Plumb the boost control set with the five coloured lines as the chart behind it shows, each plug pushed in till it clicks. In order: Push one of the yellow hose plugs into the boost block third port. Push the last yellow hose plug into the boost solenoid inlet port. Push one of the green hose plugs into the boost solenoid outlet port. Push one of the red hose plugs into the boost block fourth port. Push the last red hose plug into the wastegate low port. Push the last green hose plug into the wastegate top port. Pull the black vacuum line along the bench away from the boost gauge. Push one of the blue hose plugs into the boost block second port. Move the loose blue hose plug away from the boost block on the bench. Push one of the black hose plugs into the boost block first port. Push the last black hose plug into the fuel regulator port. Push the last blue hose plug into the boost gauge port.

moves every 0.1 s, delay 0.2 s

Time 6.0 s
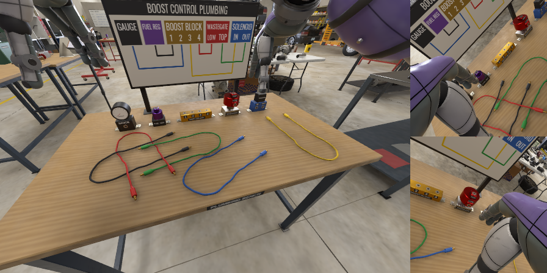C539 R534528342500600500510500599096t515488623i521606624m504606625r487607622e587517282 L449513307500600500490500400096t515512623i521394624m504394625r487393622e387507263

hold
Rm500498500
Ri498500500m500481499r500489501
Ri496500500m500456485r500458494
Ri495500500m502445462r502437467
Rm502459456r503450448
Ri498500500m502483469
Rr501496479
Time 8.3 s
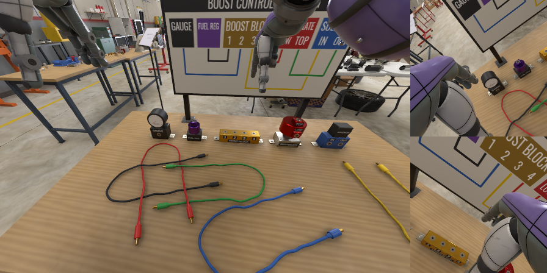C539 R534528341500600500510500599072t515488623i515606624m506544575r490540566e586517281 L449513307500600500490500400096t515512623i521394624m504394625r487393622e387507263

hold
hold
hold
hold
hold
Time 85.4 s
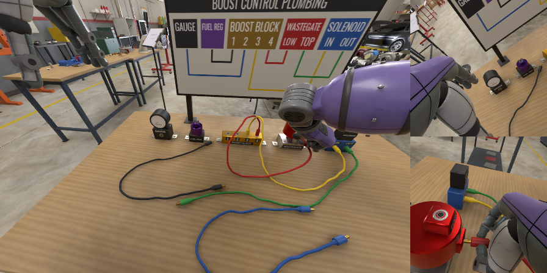C539 R584579336511593536596500471001t513535606i519556608m507546561r490543555e598511272 L449513307500600500490500400096t515512623i521394624m504394625r487393622e387507263

R498500505t504516490i504482487m500500501
R498500507t504518489i504480485
R498500508t504520488i504479484
R498500509t505522486i505477482
R498499510
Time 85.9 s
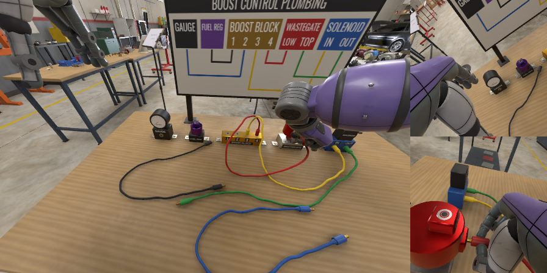C539 R583579338512593535595500469000t512535606i519556608m507545563r490544556e596512274 L449513307500600500490500400096t515512623i521394624m504394625r487393622e387507263

R498499510t506520487
R498499511
R498499512t510521487i505478483
hold
hold
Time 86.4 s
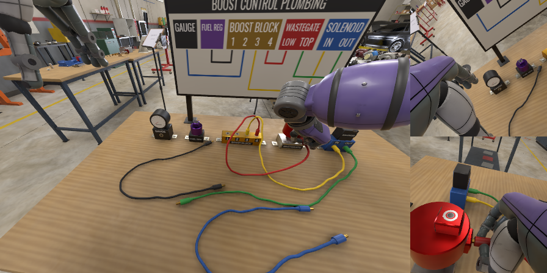C539 R584579340512593535595500469000t509537604i519557608m507545563r490544556e595512275 L449513307500600500490500400096t515512623i521394624m504394625r487393622e387507264

hold
hold
R500500503t505511495i502487493
R501501501t500501500i500499500
R501501501t499499500i499501500
Rt499498500i498501500
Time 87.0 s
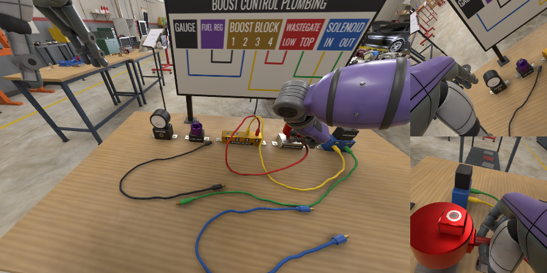C539 R584579340511593536595500469000t511536605i521557609m507545563r490544556e596512274 L449513307500600500490500400096t515512623i521394624m504394625r487393622e387507263

R501500500t500498499i499501499
R500498499t500497500i499502500
R499495499t503491500i498510499m500499504r500498504
R499490498t506490502m500499506r500497506
R497481497500498500500t506495501i499506499m500500506r500497507
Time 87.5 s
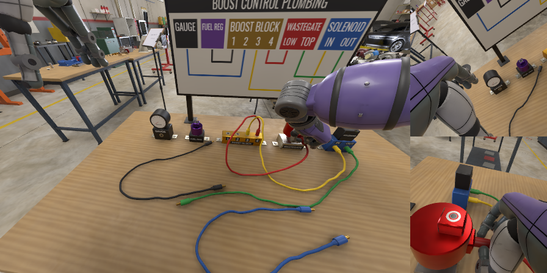C539 R584578339511593536595500470005t509533605i518560608m507545563r490543556e596512274 L449513307500600500490500400096t515512623i521394624m504394625r487393622e387507263

R494471496500495500500t505500501i500501500m500500506r500499505
R490460497500490500500m500500505r500500504
R484452498500484500500m500499504
R478448499500478500500e503474482
R472447498500475501500r500500501e504477481
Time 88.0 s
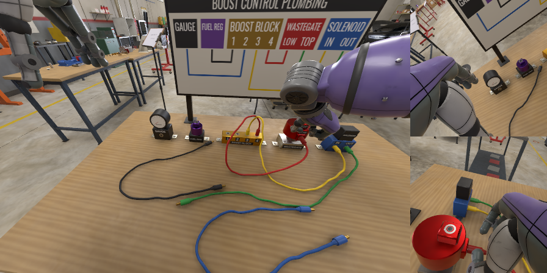C539 R580563338507593537598500481015t516526606i517568608m507544572r490540565e598504268 L449513307500600500490500400096t515512623i521394624m504394625r487393622e387507263

R466452494500473501500e507489485
R462459492501471501500m500500501e508499490
R460468489501470501500e508503493
R458477486501470500500e506507498
R454486483501470501500e504507500
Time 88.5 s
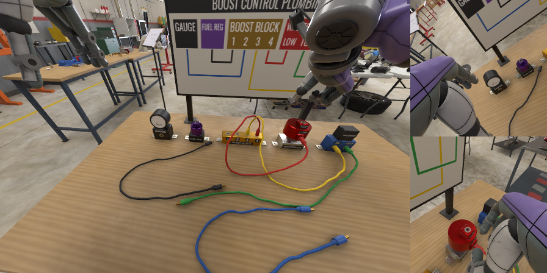C539 R559537334485592536594501535014t517527606i517568608m507543574r490540566e601498261 L449513307500600500490500400096t515512623i521394624m504394625r487393622e387507263

R452496482500470501500e503510504
R453506480500471501500e502514507
R451514477500470501500e501513507
R452523476500470501500e501512506
R454530476500471501500
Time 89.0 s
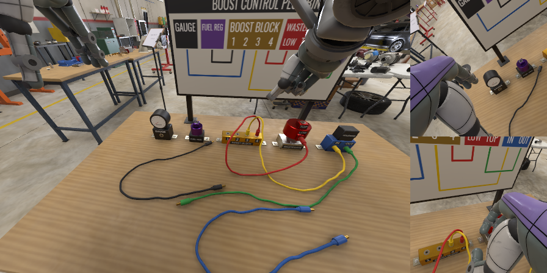C539 R533536323469592524561500579014t517527606i517568608m507543574r490540566e602503264 L449513307500600500490500400096t515512623i521394624m504394625r487393622e387507263

R457537476500473501500
R460542476499474502500
R464546477499476502500
R467549478500477501500e495524514
R470551479500478501500
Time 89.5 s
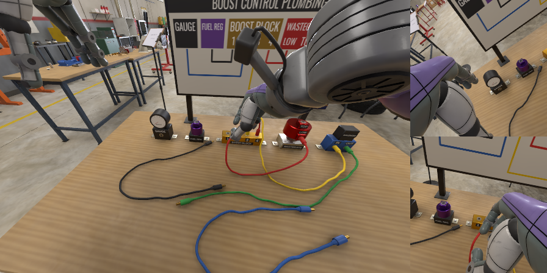C539 R512552311461592507519500598014t517527606i517568608m507543574r490540566e601513270 L449513307500600500490500400096t515512623i521394624m504394625r487393622e387507263

R474552479499479501500
R477555480499480501500
R480552482500483501500
R485541486500487501500e495527506
R491527491500492501500e497516503
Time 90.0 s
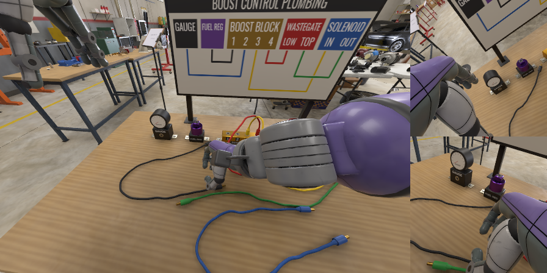C539 R497582299460591491478500597014t517527606i517568608m507543574r490540566e597530277 L449513307500600500490500400096t515512623i521394624m504394625r487393622e387507263

R496514496500496500500
hold
hold
hold
R494503499
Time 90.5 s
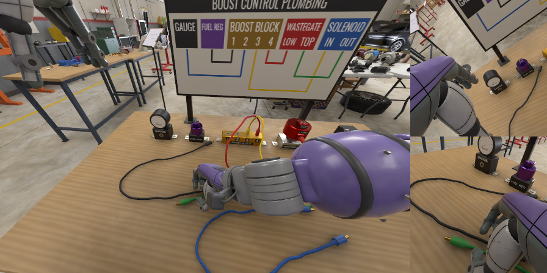C539 R494589296461591488470500595014t517527606i517568608m507543574r490540566e596535278 L449513307500600500490500400096t515512623i521394624m504394625r487393622e387507263

R487506497499501500500
R483510496
R483512496
R489513497
R495511499
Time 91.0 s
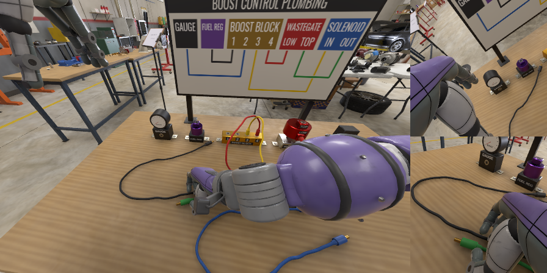C539 R488593295461591487471501596014t517527606i517568608m507543574r490540566e589539282 L449513307500600500490500400096t515512623i521394624m504394625r487393622e387507263

R499507500
R500505499
hold
hold
Ri499501502
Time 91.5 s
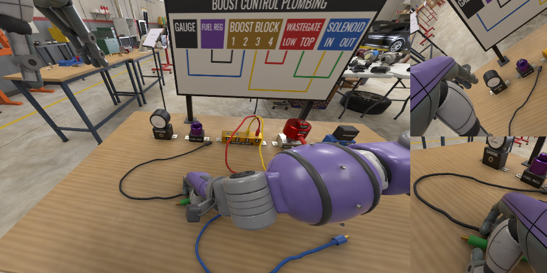C539 R487596295461591488471500596013t517527606i518567606m507543574r490540566e588541283 L449513307500600500490500400096t515512623i521394624m504394625r487393622e387507263

hold
Rt501503500i500499502
R500503499t501505500i500497502
R500502499
Rt500503500i499501501
Ri500502500
Rt500501500
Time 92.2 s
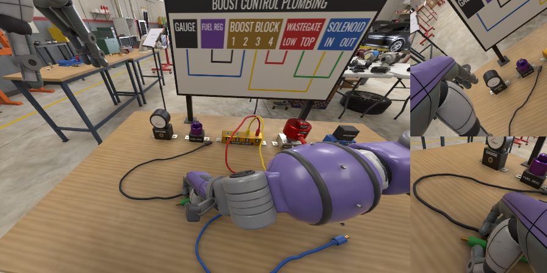C539 R487596295461591488471500596008t518531607i517566607m507543574r490540566e588541283 L449513307500600500490500400096t515512623i521394624m504394625r487393622e387507263

Rt500502500i500501501
Rt500502500
Rt500502500i499501501
Rt500502500
hold
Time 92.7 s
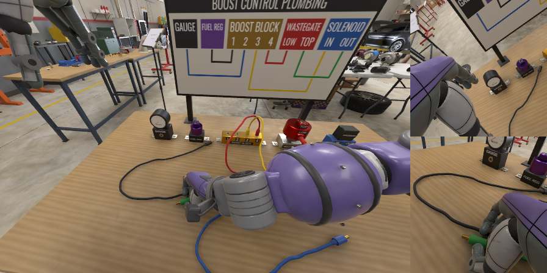C539 R487596295461591488471500596006t518534607i518567607m507543574r490540566e588541283 L449513307500600500490500400096t515512623i521394624m504394625r487393622e387507263

hold
hold
Rt500497500i500501501
Rt501502497i501495499m500500498r500500499
Rt500499500i500499501m499500500r500499500
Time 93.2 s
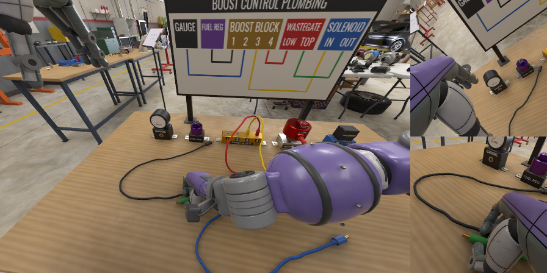C539 R487596295461591488471500596006t518535607i517567606m507543574r490540566e588541283 L449513307500600500490500400096t515512623i521394624m504394625r487393622e387507263

Rt500502500i500497501r500500501
Ri500497502r500500501
hold
Ri500501501
Rt500501500
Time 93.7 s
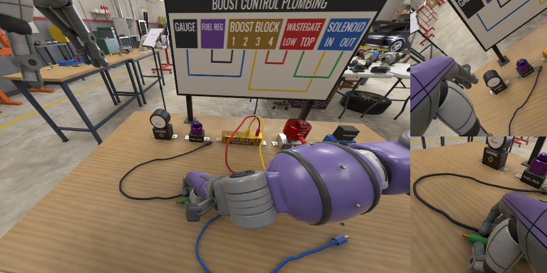C539 R487596295461591488471500596003t518536606i518564607m506543574r490540567e588541283 L449513307500600500490500400096t515512623i521394624m504394625r487393622e387507263

hold
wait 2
Rt499501500
Rt499499500
Rt501505496i501492497m501500498r500500498
Rt500498500i499498501m500501500r500500499
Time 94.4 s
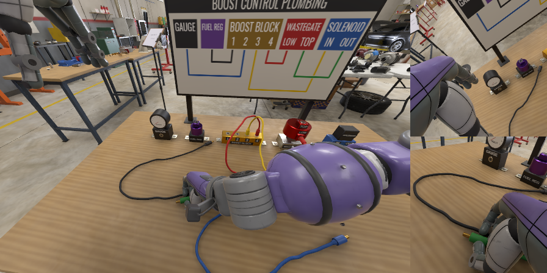C539 R487596295461591488471500596002t517537606i518565607m506543574r490540567e588541283 L449513307500600500490500400096t515512623i521394624m504394625r487393622e387507263

Rt500500501i500497501
Rt500502499i500496500m500501500
Rt502512493i503488494m500500497r500501498
Rt503520486i504480488r500500497
Rt503520486i504480488m500500497r500500497
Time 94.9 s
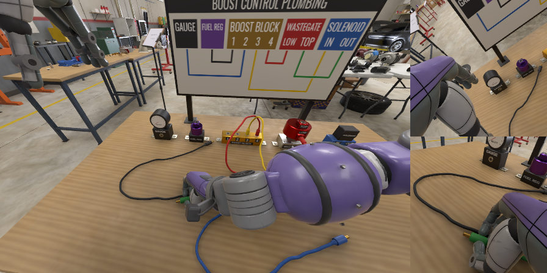C539 R487596295461591488471500596001t518538605i518563607m506544573r490540565e588541283 L449513307500600500490500400096t515512623i521394624m504394625r487393622e387507263

Rm500500497r500500497
Rm500500497r500500497
Rt503520486i504480489m500500497
Rm500500497r500501497
hold
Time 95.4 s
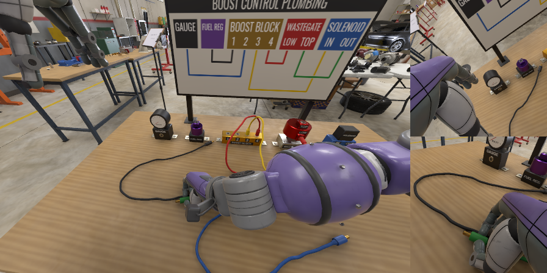C539 R487596295461591488471500596000t518538606i518561606m506544568r490541560e588541283 L449513307500600500490500400096t515512623i521394624m504394625r487393622e387507263

Rt503521485i504480488m500500497r500501497
hold
hold
R501497499t503522484i504479487m500501498r500501499
R502491499500500499500
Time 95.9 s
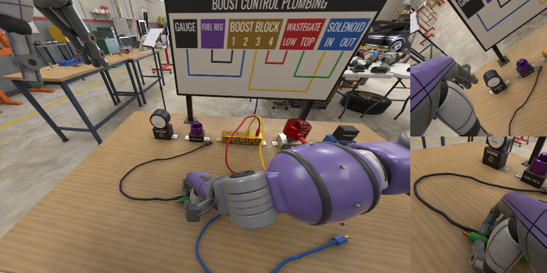C539 R487596295461591488471500596000t518538606i518561606m506544564r490542557e588541283 L449513307500600500490500400096t515512623i521394624m504394625r487393622e387507263

R507479503501501495500
R514468509502501490500e499457502
R523461514503502484500e499446499
R532458518503502480500e501446492
R537460521503502478500e503451488
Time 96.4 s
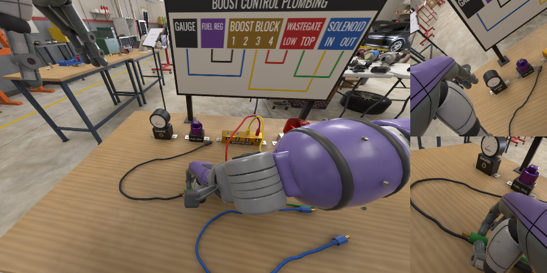C539 R493583298474596491473501596000t518538606i519561607m506545562r490543556e588525283 L449512307500600500490500400096t515512623i521394624m504394625r487393622e388506263

R540463523504502478500
R542467524504502479500
R544468525503502479500
R546471526503503478500
R546474527504502479500
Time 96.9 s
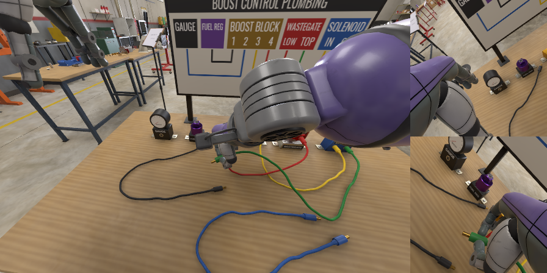C539 R519562312516599498478505598000t518538606i519561607m506545562r490543556e591506275 L449513307500600500490500400096t515512623i521394624m504394625r487393622e387507263

R547477528504502479500
R550479528504502479500e505498494
R550483528504502478500
R550486529504503478500
R550489529505503478500
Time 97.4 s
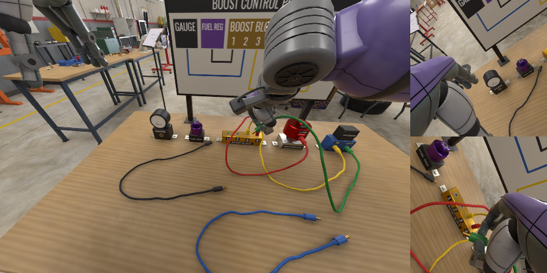C539 R544552325548588503484506598000t518538606i519561607m506545562r490543556e594501271 L449513307500600500490500400096t515512623i521394624m504394625r487393622e387507263

R551493530505502476500
R553499530505502474500
R552505530505503473500
R548512528506502473500
R541518524505502475500
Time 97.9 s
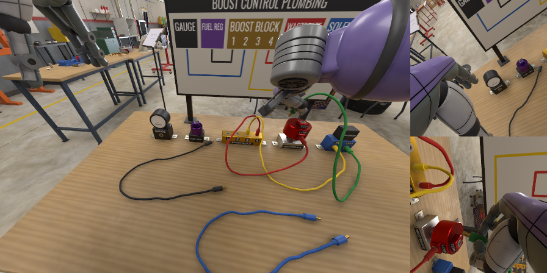C539 R573548341581558505491504600000t518538606i519561608m506545562r490543556e595502271 L449513307500600500490500400096t515512623i521394624m504394625r487393622e387507263

R528520515504501481500
R514519507503500489500
R505514502502500494500
R500509500
R499505499500499500500
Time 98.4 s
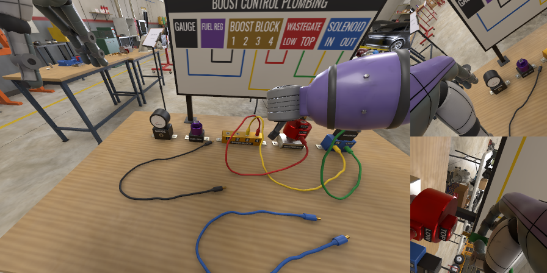C539 R586555348595532505495499600000t518538606i519561608m506545562r490543556e592508275 L449513307500600500490500400096t515512623i521394624m504394625r487393622e387507263

hold
hold
hold
R501502502
R502503503
R501504502
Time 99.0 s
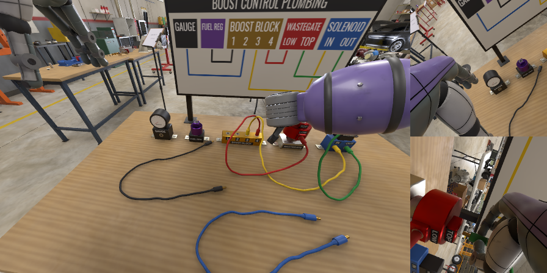C539 R586556348595532506494499600000t518538606i519561608m506545562r490543556e593508275 L449513307500600500490500400096t515512623i521394624m504394625r487393622e387507263

R500504501
R499503500
R499502499
R499502499
R498502499
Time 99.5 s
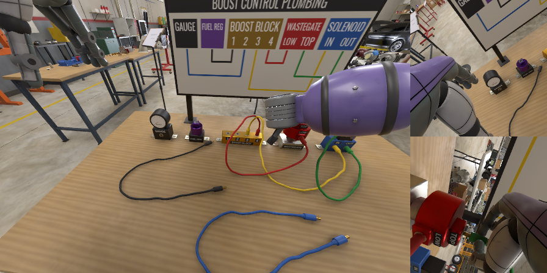C539 R587558349595532506494499600000t518539606i519561608m506545562r490543556e592509276 L449513307500600500490500400096t515512623i521394624m504394625r487393622e387507263

R499502500499500500500t503521485i504478485
hold
hold
hold
hold
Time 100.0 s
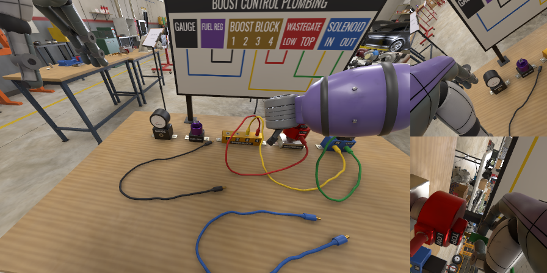C539 R587559348595532506494500600000t517539606i518561608m506545562r490543556e592509276 L449513307500600500490500400096t515512623i521394624m504394625r487393622e387507263

R499501500500500498500
R498502500500500497500
R498504500500500497500
R499506499
R500507498
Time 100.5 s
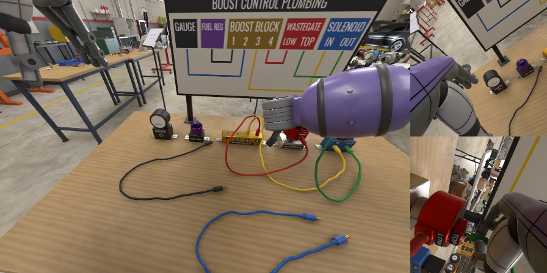C539 R586559348596529506494500600000t517539606i518561608m506545562r490543556e591510277 L449513307500600500490500400096t515512623i521394624m504394625r487393622e387507263

R500509498
R500509498
R501511498
R501512498
R501513498t506520486i505478483
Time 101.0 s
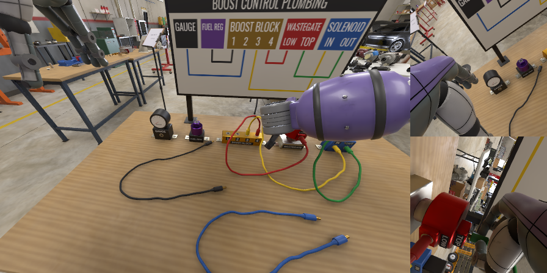C539 R586560348596528506494498600000t515539606i518562608m506545562r490543556e591511277 L449513307500600500490500400096t515512623i521394624m504394625r487393622e388507263

R501513498t506520485i505478484
hold
hold
hold
R501509498
R501507498
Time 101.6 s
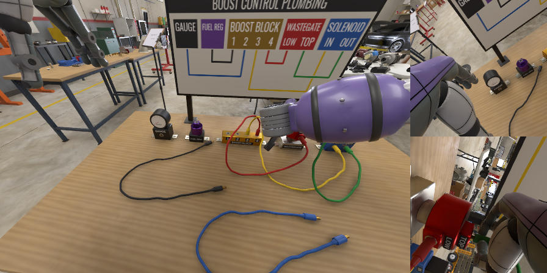C539 R586561348596529506494498600000t514540605i518562608m506545562r490543556e591511278 L449513307500600500490500400096t515512623i521394624m504394625r487393622e388507263

R501505498
R501502498
R501501498498500502500
R502501499498500505500
R502501499497500507500
R502501499497500507500
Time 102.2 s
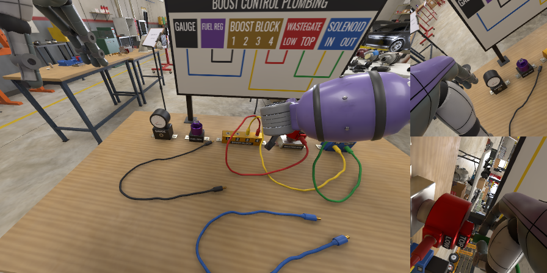C539 R586561348595531506494499600000t514539605i518562608m506545562r490543556e592511276 L449513307500600500490500400096t515512623i521394624m504394625r487393622e387507263

R502503498498500506500
R502505497
R501507496
R501509496498500500500
R501510496
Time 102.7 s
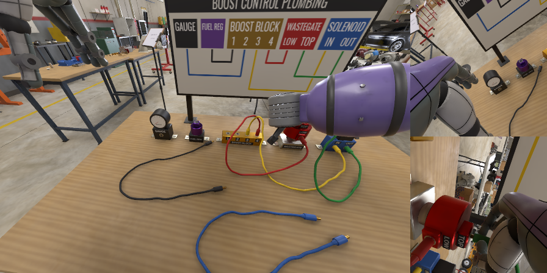C539 R587561348592540505494500600000t514540605i518562608m506545562r490543556e594510275 L449513307500600500490500400096t515512623i521394624m504394625r487393622e387507263

R501512496
R501513496
R501514496
R501511496
hold
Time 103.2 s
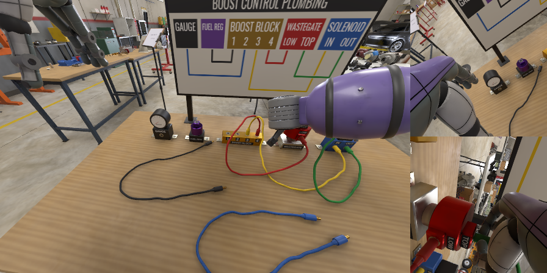C539 R587563348592540505494500600000t514540605i518563608m506545562r490543556e594511275 L449513307500600500490500400096t515512623i521394624m504394625r487393622e387507263

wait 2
Li499500500m500508500r500502501
Li497500500m500530494r500525500
Li495500500m501553474r501555484
Li495500500m502551453r502559458
Lm502529457r502537446
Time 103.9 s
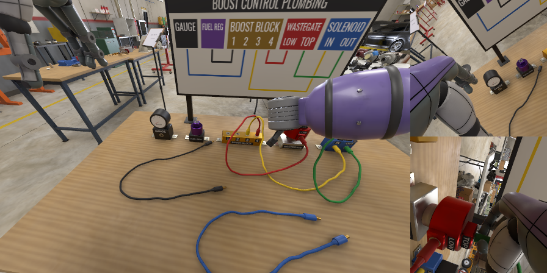C539 R587563348592540506494500600000t514540604i518563608m506545562r490543556e595511275 L449513307500600500490500400086t515512623i518395624m504427617r488422620e388507263

Lr501511464
Lr501502485
Lr501501496
hold
hold
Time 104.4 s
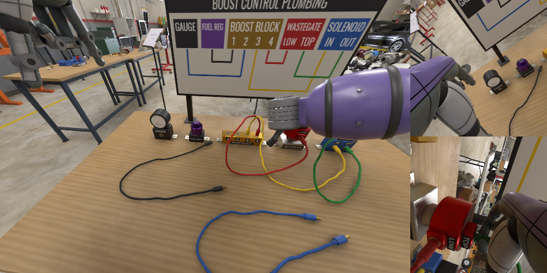C539 R587563348592540506494500600000t514540604i518563608m506545562r490543556e595511275 L449513307500600500490500400072t515512623i515395624m506456575r490460568e388507263

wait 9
R502507499t506517489i505479487 L499509501499504498500t500498501i500506502
R502504501t503507496i502490496 L496521501498508497500t500493502i500513502
R502503502t499500500i500500501 L492537502496513494500t500488501i500516498
Rt500499500i500501500 L490551503495517492500t500487501i500512496
R502503500t500499499i500503500 L487561503495519491500i500509489
